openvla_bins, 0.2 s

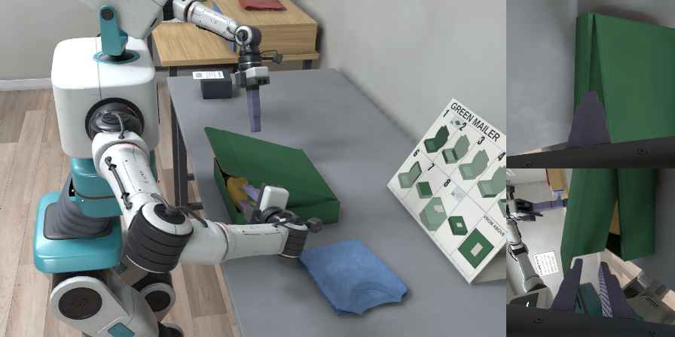R -15 64 1269, -32 -26 91, -24 95 18, 26. L 8 -116 1576, 8 99 8, 44 4 -90, 0. Base. Camera 824, 3 -87 -50

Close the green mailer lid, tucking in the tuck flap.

120 123 120 152 124 135 60 137 120 127 139 129 130 1 128 128 128
